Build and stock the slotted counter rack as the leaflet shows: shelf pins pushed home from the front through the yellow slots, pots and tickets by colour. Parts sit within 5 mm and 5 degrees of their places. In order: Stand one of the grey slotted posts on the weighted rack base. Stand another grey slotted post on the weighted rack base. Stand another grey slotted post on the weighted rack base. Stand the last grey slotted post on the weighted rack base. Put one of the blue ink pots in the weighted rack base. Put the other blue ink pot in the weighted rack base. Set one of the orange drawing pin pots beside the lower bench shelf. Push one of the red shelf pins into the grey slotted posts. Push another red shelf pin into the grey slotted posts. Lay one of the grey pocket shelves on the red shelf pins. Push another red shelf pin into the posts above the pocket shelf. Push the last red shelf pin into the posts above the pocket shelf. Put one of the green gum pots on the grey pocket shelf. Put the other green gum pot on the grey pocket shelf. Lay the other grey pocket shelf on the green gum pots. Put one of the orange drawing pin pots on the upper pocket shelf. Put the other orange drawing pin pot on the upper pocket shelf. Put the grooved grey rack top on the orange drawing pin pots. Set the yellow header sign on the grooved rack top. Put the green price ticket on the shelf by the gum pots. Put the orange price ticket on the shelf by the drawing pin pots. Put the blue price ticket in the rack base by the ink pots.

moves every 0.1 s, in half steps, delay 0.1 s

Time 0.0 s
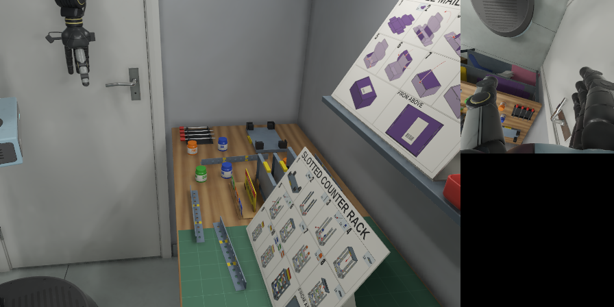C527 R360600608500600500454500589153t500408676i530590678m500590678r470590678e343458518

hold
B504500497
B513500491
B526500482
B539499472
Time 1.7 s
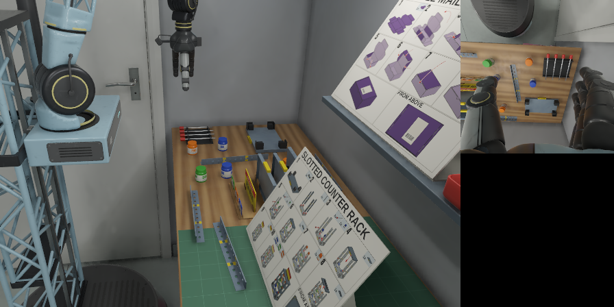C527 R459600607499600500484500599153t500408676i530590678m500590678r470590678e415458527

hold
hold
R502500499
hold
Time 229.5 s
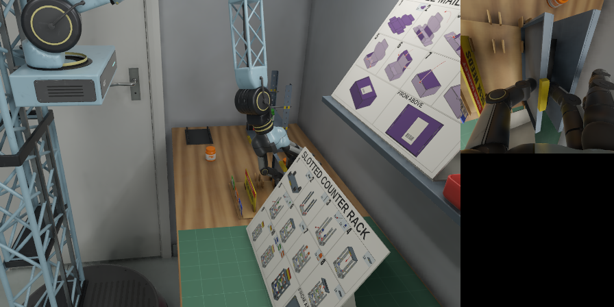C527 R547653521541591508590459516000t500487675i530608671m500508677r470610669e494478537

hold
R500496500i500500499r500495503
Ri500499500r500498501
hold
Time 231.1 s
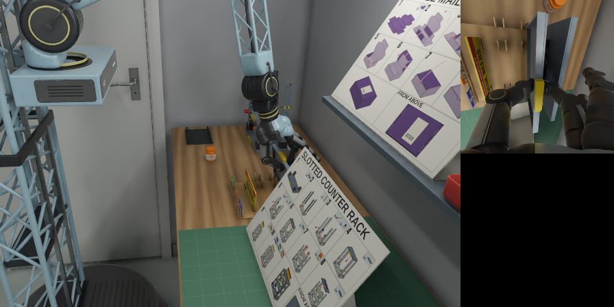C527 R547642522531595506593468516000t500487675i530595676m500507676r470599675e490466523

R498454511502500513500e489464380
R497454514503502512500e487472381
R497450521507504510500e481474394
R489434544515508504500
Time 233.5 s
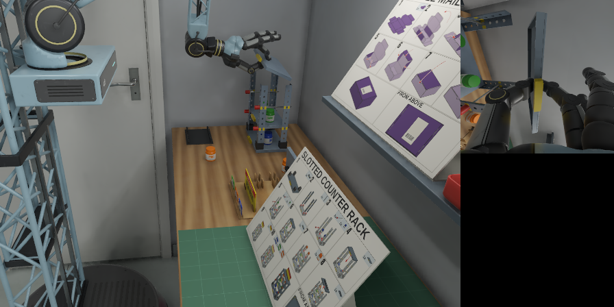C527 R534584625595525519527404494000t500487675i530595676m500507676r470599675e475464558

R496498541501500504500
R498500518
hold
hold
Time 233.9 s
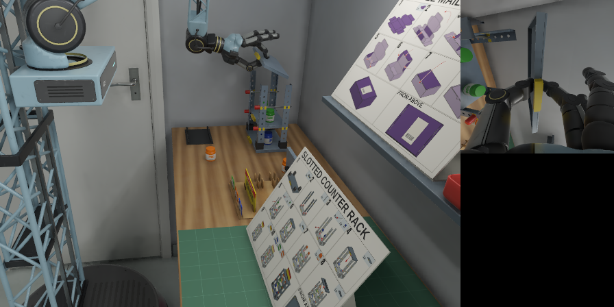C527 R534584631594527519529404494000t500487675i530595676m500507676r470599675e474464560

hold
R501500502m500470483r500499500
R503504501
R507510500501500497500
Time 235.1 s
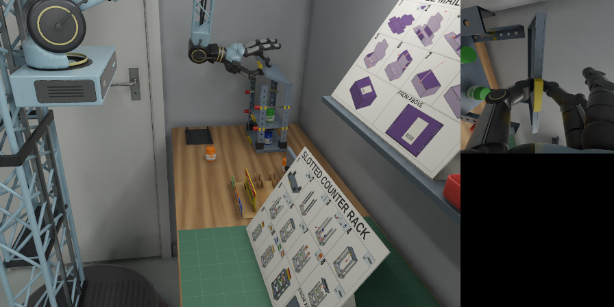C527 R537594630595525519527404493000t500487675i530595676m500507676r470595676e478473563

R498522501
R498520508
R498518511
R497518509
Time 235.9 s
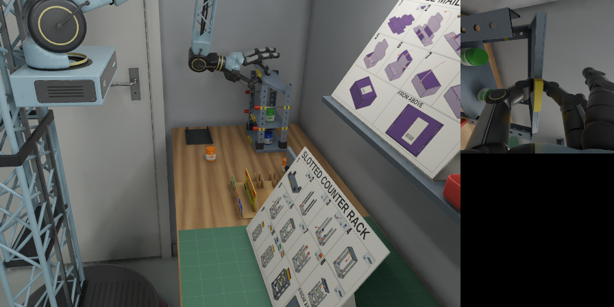C527 R536602632595525519527404493000t500487675i530595676m500507676r470595676e480481568

R500524493
R499524496499498498500
R499524498497500495500
R498526501492500491500
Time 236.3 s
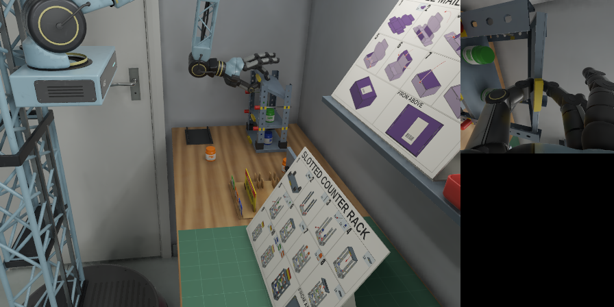C527 R536608631595524519526404494000t500487675i530595676m500507676r470595676e482485570

R496526505487500487500
R496520505488500489500
R497514502492502491500
hold
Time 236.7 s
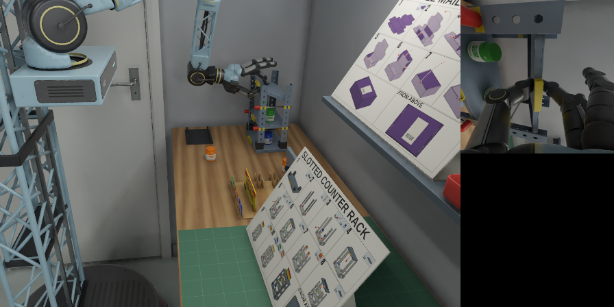C527 R536612632597519517520402501000t500487675i530595676m500507676r470595676e481491575

R497502499499500498500
hold
hold
R499502498499500496500e506512501
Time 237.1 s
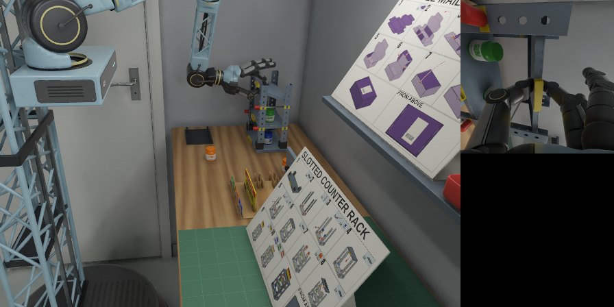C527 R535612632597519517518402502000t500487675i530595676m500507676r470595676e480492576

R497508499502500492500
R496516498503500486500
R493522497504500481500
R493528497501500477500
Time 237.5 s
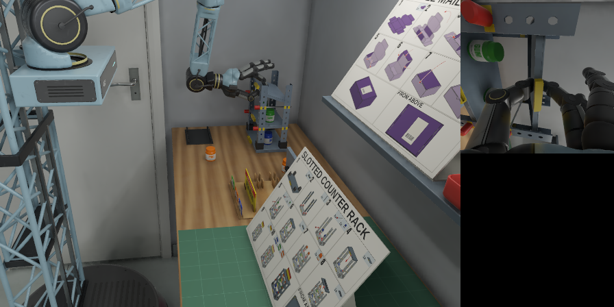C527 R535615631598510517510401501000t500487675i530595676m500507676r470595676e481500580

R494530499503500479500
R496528498503500483500
R496524498504500488500
R497522499502500492500
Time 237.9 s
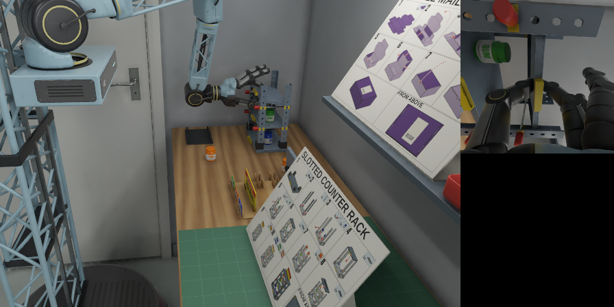C527 R534620631599499517499400499000t500487675i530595676m500507676r470595676e480510584

R500520500500500493500
R500514500
R499508498501500497500
R499502498t500522489m500471484r500499500
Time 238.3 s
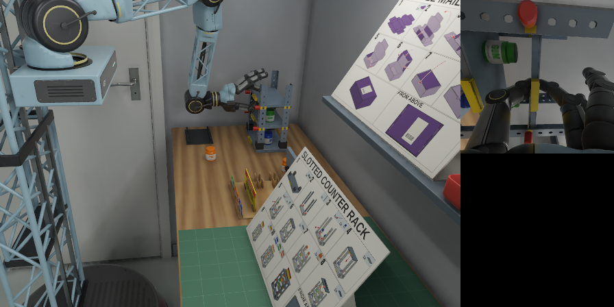C527 R534624631598494517495400498000t500487675i530595676m500507676r470595676e480517587

hold
R500500500
hold
Rt500517492m500478489
R500502500t500506498m500492497
Rt500499500m500500501
R500504500m500501500
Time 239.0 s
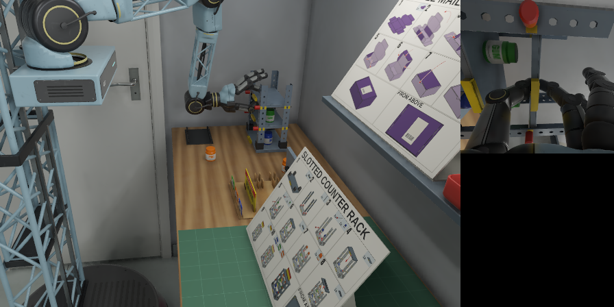C527 R534624631598494517494400498000t500486675i530595676m500508677r470594676e480517587

Rt500499499
R500504500m500499499
Rt500497500m500501499
Rt500493501i500510495m500507499r500510495
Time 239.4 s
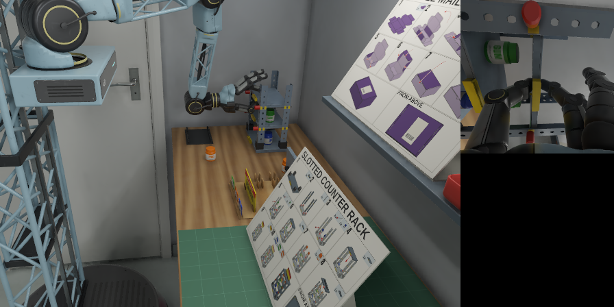C527 R534625631598494517494400498004t500485675i530595676m500512678r470594676e480518587

R502502499t500489501i500517491m500512499r500520489
Ri500517490m500512500
Rt500495500i500516489m500506501r500515490
Rt500498500i500514490r500512491
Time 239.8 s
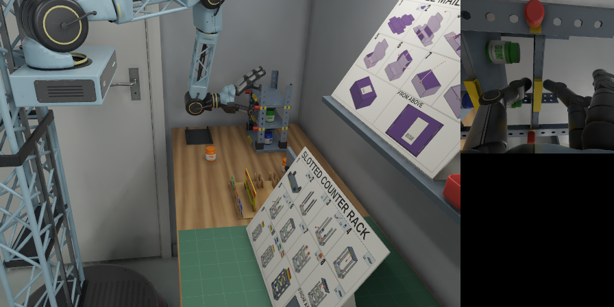C527 R534625631598494517495400498025t500475676i530614666m500523677r470614665e480518587

R494500499i500510492r500510492
R492500498i500506495
R481500496
R469500494
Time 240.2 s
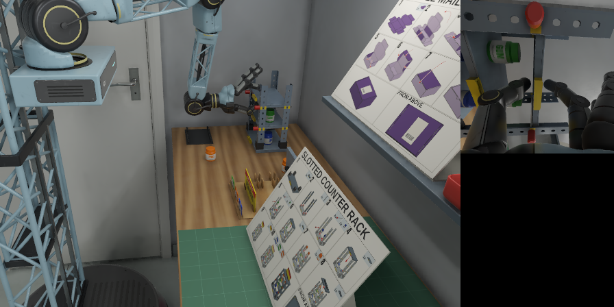C527 R533625631598494517495400498025t500475676i530624658m500523678r470623658e480518587

R450500490r500501499
R436500488501498502500t500498500m500502500e475490524
R430502482503494508500t500494500m500506500e459472535
R437506478504490517500t500491500m500509500e461462529
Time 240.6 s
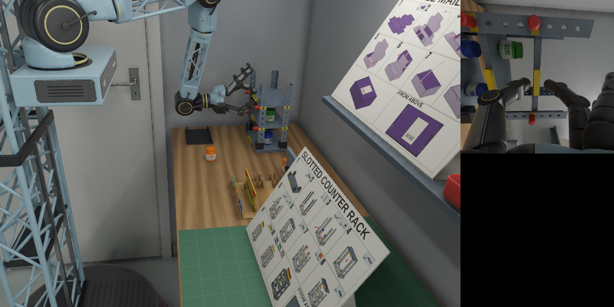C527 R522625629598496518496400498027t500474676i530625657m500524678r470624657e477518590

R447512468509484530500t500489500m500511500
R460516459514480542500t500490500m500509500
R469520454516478549500
R470522453517476554500
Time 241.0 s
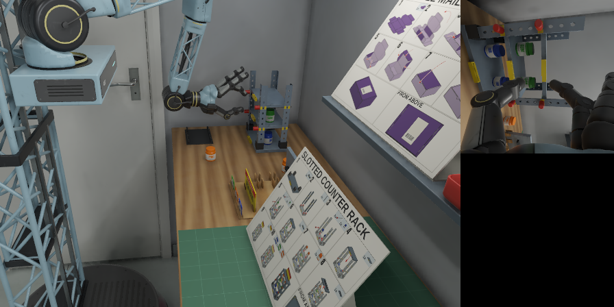C527 R512629622594516530519402491050t500463676i530625657m500536678r470625657e475508589

R469526451518480558500
R467528445518482563500
R466530443518486565500
R466530443515490565500
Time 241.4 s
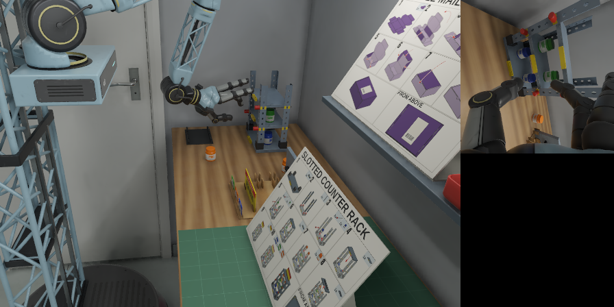C527 R504636611574549547561423484054t500460676i530625657m500537678r470625657e488492565

R465532441510492565500
R462534441507494568500e533450371
R464534440502496564500e524456382
R466534443496496558500
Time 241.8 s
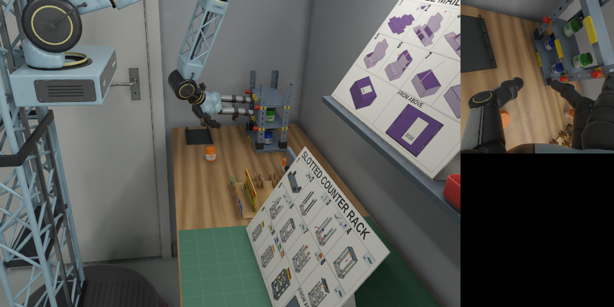C527 R496643600545572552589457482054t500460676i530625657m500537678r470625657e495483542

R465536444488496554500
R464534443483494553500
R467530448480494545500
R474526457480494535500
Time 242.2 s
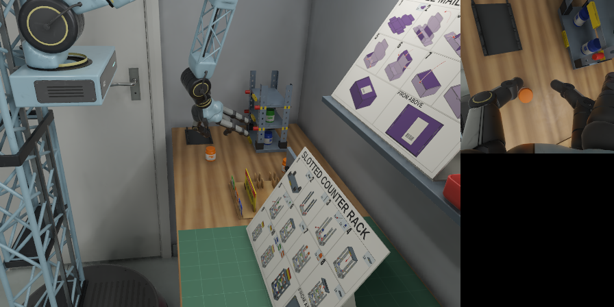C527 R488650589516588545598488487054t500460676i530625657m500537678r470625657e498480527

R480520470484494526500
R488512479487496516500
hold
R499502496
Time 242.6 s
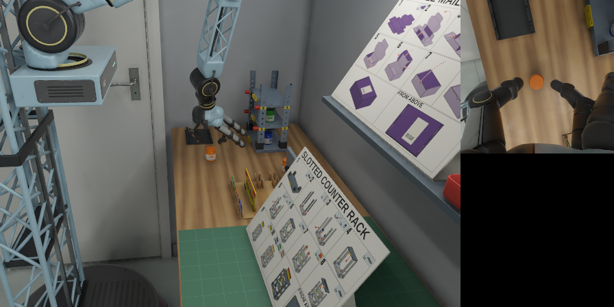C527 R484653584504592538600499491054t500460676i530625657m500537678r470625657e497479526

hold
hold
hold
hold
hold
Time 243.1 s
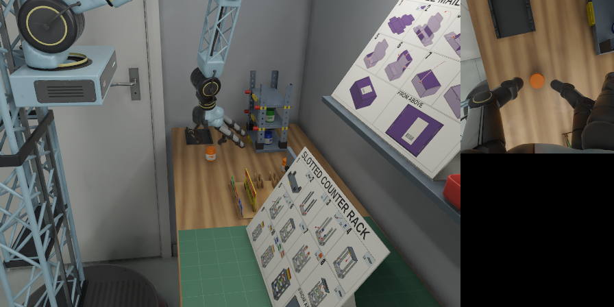C527 R484653584504593537600499491054t500460676i530625657m500537678r470625657e497479527

R500502500
hold
hold
hold
R498506501t500503500m500497500
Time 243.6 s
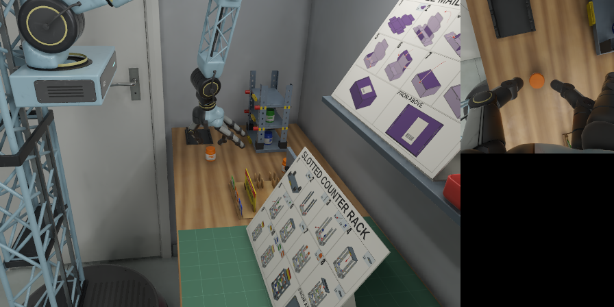C527 R484654584504593537600499491054t500460676i530625657m500537678r470625657e497479527

R499514503i500499501m500495499r500499501
R499528503t500501500i500500499m500499500r500500501
R499536503t500502500i500500499m500499500
R498542501t500506499i500497503m500492499r500496503
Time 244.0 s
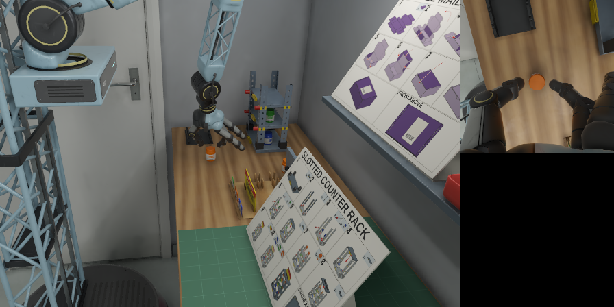C527 R484659585504593537600499491049t500462676i530624657m500535678r470625657e499484528

R500542500t500501500i500501500m500500501r500500499
R500532500r500501499
R500520500i500501499r500503498
R500508500500500500500t500499500m500501500
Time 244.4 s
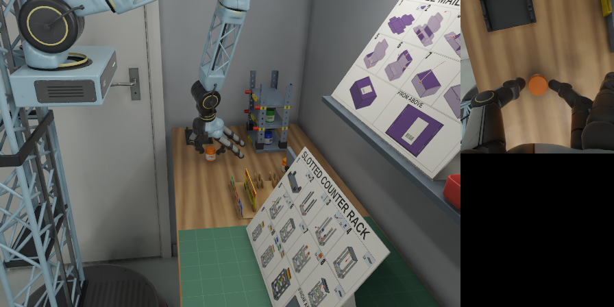C527 R484665585504593537600499491047t500464676i530625657m500534678r470625656e502491530

hold
Ri500502498
Rt500502500i500502498m500498500
Rt500505500m500495500
Rm500495500
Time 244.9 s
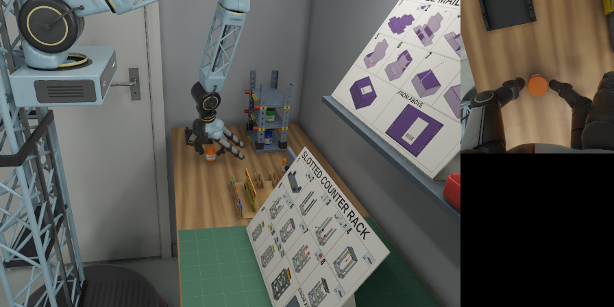C527 R484666585504593537600500491045t500464676i530623659m500533678r470625657e502491530

Rt500505500m500495500
Rt500505500m500495500
Rt500502500i500502498m500496499
Rt500506498i500499500m500489496r500497502
Rt500511496i500496503m500481493r500493506
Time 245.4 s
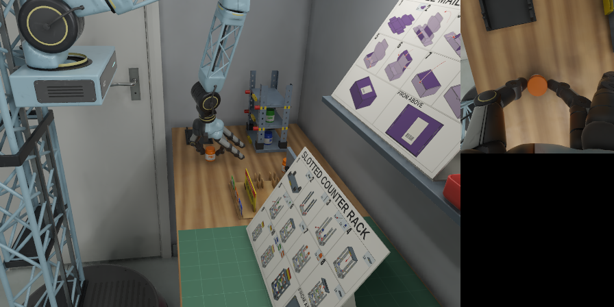C527 R484666585504593537600500491037t500469676i530622660m500529678r470625657e502491530

Rt500513496i500493505m500479493r500493506
Rt500514496i500494504r500492506
Ri500496502r500492506
Rr500492506
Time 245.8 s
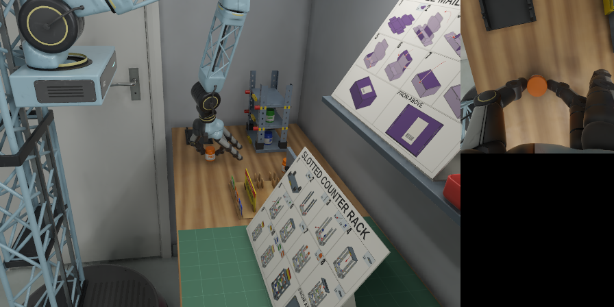C527 R484666585504593537600500491034t500470675i530610669m500527678r470617664e502491530

Ri500502499r500492505
R500498500r500492505
R500488500r500493504
R501476502r500493504
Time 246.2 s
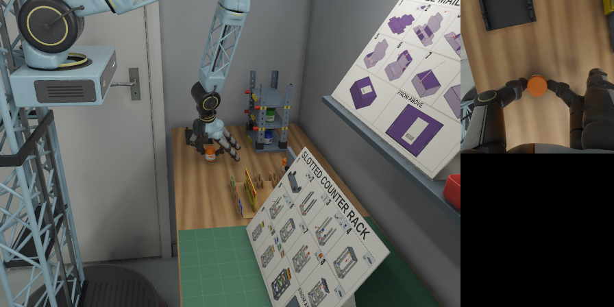C527 R484666585504593537600500491034t500470675i530606672m500527678r470607671e502491530

R503452512
R507428524r500495502
R511402545500498500500
R517388561r500497501
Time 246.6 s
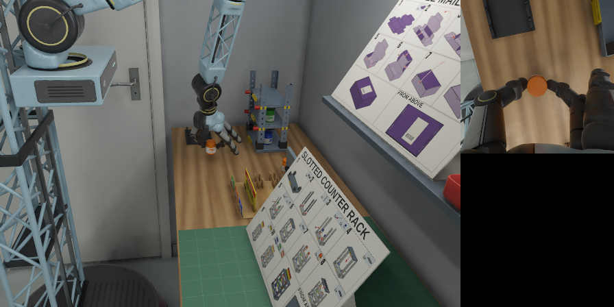C527 R485657587504593537600499491034t500470675i530608670m500527678r470599674e498482530

R521380573500496500500r500497501
R522378579
R523376581500496500500
R522376582
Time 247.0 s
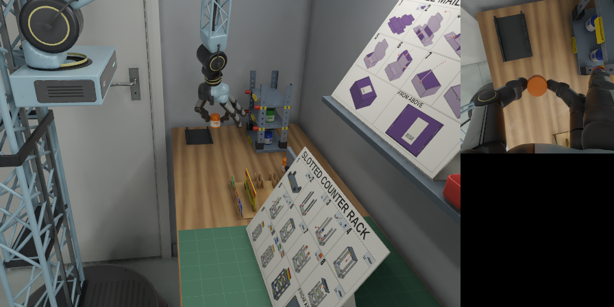C527 R489630603503593537600499493034t500470675i530608670m500527678r470595676e479456534

R523378581501496502500
R524380578
R534388576500496500500
R546402575
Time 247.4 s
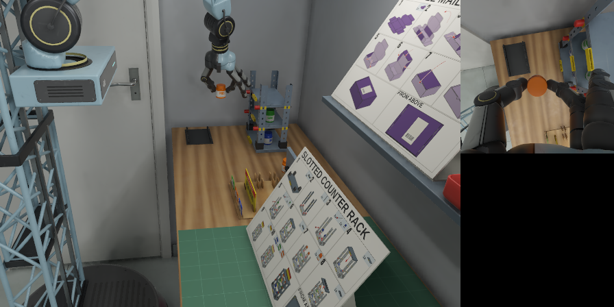C527 R494605619502593537600500495034t500470675i530608670m500527678r470595676e465443536

R570430571500496500500e497500509
R596456563
R619478555
R628494553500498500500
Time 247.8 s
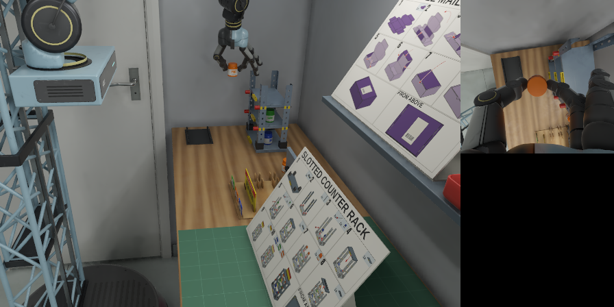C527 R506593632501593537600500497034t500470675i530608670m500527678r470595676e465444538

R622510548502496499500
R610524541
R580544528
R550562520502500499500
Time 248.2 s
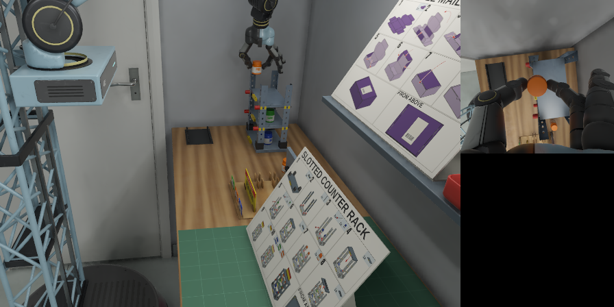C527 R533595643500593537600500499034t500470675i530608670m500527678r470595676e479461545

R521570510
R508566502
R501546497
R498528497
